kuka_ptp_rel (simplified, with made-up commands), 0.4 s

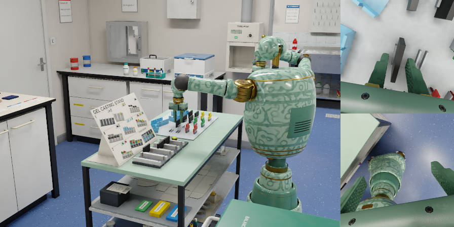R joints 120 51 -90 115 -112 123 -156, 409 -216 237, 0 0 -100, 0 -100 0, 110. L joints 113 56 -122 93 122 -84 3, 502 364 45, 0 0 -100, -81 -59 0, 30. Torso joints 328. Base. Camera -1421 1541 741, 83 -48 -28, -50 -86 0

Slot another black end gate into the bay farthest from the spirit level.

L: PTP_REL {A1 -0.06, A2 -0.14, A3 0.03, A4 -0.15, A5 0.13, A6 -0.06, A7 -0.02}
L: GRIP(0.0)
